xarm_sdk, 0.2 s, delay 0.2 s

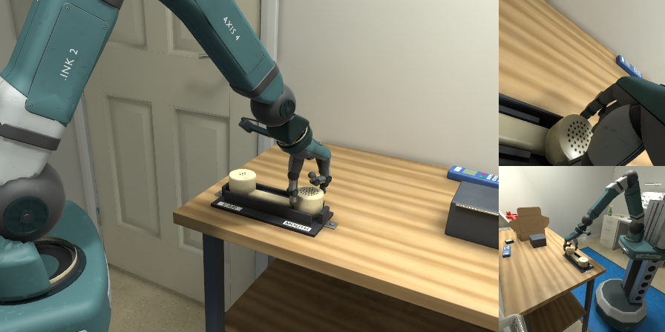R 566 129 60, 0 0 -100, 98 22 0, 42, tips 16 8 124, 15 85 126, 7 44 75. Base. Camera 106 -577 480, 39 83 -40, 91 -42 1
arm.set_servo_cartesian([565.8, 128.8, 59.9, 179.7, -0.1, 102.5])
arm.set_gripper_position(373)
arm.move_thumb(15.6, 7.7, 124.5)
arm.move_index(14.5, 85.4, 125.7)
arm.move_middle(6.6, 44.2, 75.3)
base.move(0.0, 0.0, 0.0)

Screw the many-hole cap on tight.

arm.set_servo_cartesian([562.4, 127.8, 101.3, 178.3, 0.2, 102.5])
arm.set_gripper_position(636)
arm.move_thumb(14.8, -12.6, 122.8)
arm.move_index(15.5, 105.4, 123.7)
arm.move_middle(6.6, 44.0, 74.3)
base.move(0.1, 0.0, 0.0)
